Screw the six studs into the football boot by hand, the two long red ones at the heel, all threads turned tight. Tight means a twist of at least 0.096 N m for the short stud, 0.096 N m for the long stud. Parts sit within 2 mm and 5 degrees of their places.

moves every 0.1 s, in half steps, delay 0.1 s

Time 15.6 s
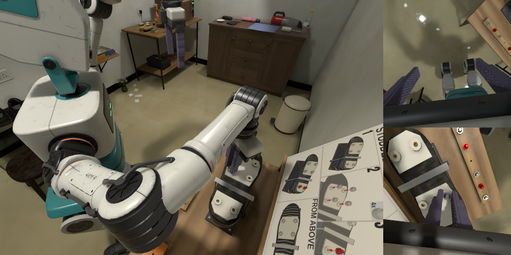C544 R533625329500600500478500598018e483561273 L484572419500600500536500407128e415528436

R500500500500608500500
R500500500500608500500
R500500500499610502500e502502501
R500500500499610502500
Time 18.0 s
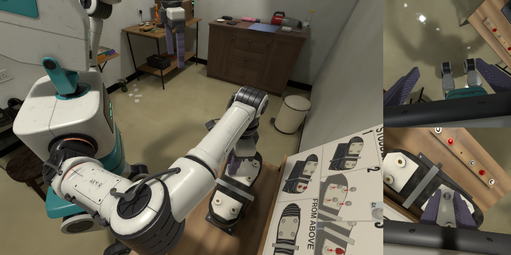C544 R533625329500600500477500597028e485567271 L484572419500600500536500407128e415528436

R500500500500392500500
R500500500500392500500e503508499
R500500500500390500500
R500500500500390500500
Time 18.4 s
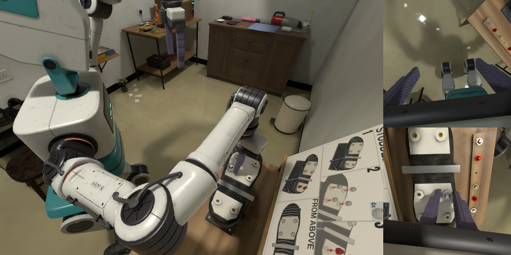C544 R533625329500600500412500548028e486570271 L484572419500600500536500407128e415528436

R500502500500392500500e503506499
R500500500500392500500
R500500500500392500500
R500500500500392500500
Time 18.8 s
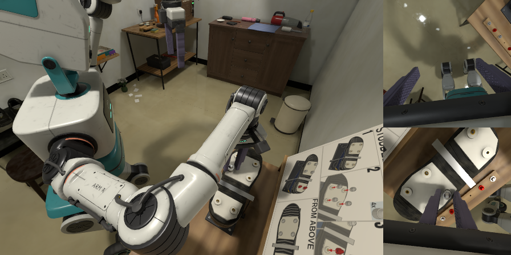C544 R533625329500600500410500457028e487572271 L484572419500600500536500407128e415528436

R500500500500392500500e500504500
R500500500500392500500
R500498500500392500500
R500500500500392500500
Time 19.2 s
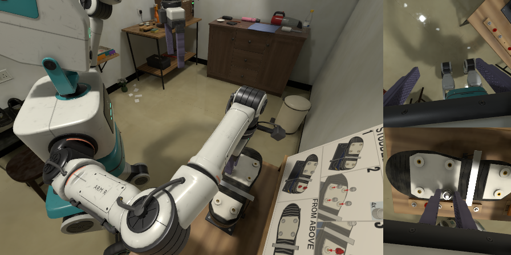C544 R533625329500600500461500408028e488573271 L484572419500600500536500407128e415528436

R500502500500392500494e504504502
R500502500500400500500
R500498500500414500500
R500500500500448500500
